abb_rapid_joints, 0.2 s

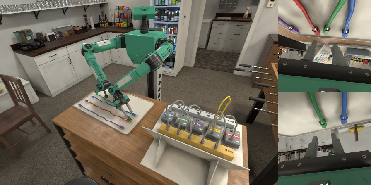R joints 94 14 -126 88 87 -107 -8, 560 -215 56, -12 -78 -61, 99 -16 0, 34. L joints 97 13 -130 86 70 -96 -31, 653 222 60, 23 76 -61, -96 29 0, 40. Torso joints 699. Base. Camera 1225 745 775, -66 -48 -57, -56 83 -5
T_ROB_R: MoveAbsJ [94.0,14.4,-125.9,88.3,87.3,-107.1,-8.4], vmax, fine, tool0;
T_ROB_R: g_MoveTo 33.8;
T_ROB_L: MoveAbsJ [96.7,13.2,-130.2,85.5,70.3,-95.8,-31.4], vmax, fine, tool0;
T_ROB_L: g_MoveTo 39.5;
Set_torso [699.4];
Set_base [0.0,0.0,0.0];

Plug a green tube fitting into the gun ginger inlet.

T_ROB_R: MoveAbsJ [92.0,13.9,-127.0,86.8,85.8,-105.4,-8.6], vmax, fine, tool0;
T_ROB_R: g_MoveTo 26.9;
T_ROB_L: MoveAbsJ [94.5,12.4,-130.9,83.9,69.0,-94.5,-31.1], vmax, fine, tool0;
T_ROB_L: g_MoveTo 23.0;
Set_torso [706.3];
Set_base [0.0,-0.1,0.0];
